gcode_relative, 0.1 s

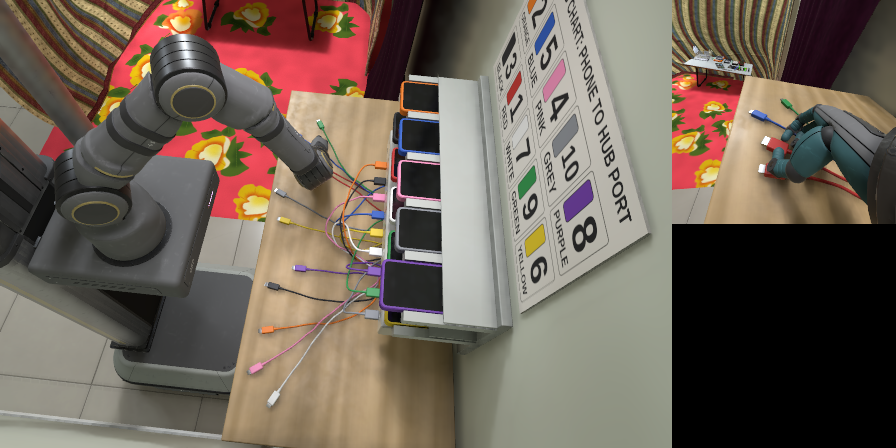R 357 286 4, -43 26 -87, 48 87 2, 5, tips 15 26 91, 15 52 92, 6 36 62. Base. Camera 459 -325 832, -1 46 -89, 99 10 4

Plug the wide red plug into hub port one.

G91 G1 X-1.9 Y1.5 Z0.0 A0.0 B0.0 C0.0 S3.6
M100 (thumb) -0.2 -1.4 -1.0
